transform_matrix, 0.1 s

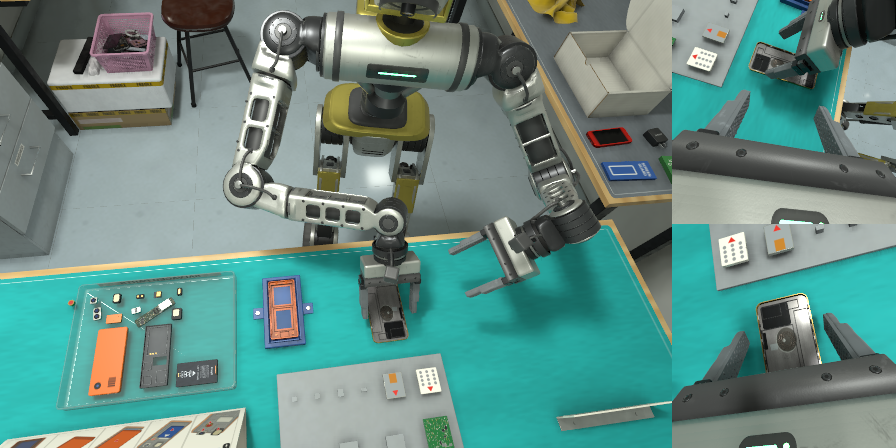R 489 34 41, 61 13 -78, 20 -98 0, 92. L 429 166 135, 20 -67 -71, -96 -29 0, 80. Base. Camera 738 -104 840, -48 2 -88, -7 100 6
right matrix: 0.768 0.203 0.607 0.489 0.159 -0.979 0.125 0.034 0.620 0.000 -0.785 0.041; gripper: 0.092
left matrix: 0.212 -0.956 0.205 0.429 -0.679 -0.295 -0.672 0.166 0.703 0.003 -0.712 0.135; gripper: 0.080
base: 0.000 0.000 0.000

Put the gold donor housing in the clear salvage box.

right matrix: 0.769 0.203 0.607 0.488 0.160 -0.979 0.126 0.034 0.619 0.000 -0.785 0.036
left matrix: 0.212 -0.956 0.205 0.429 -0.679 -0.295 -0.672 0.166 0.703 0.004 -0.711 0.135
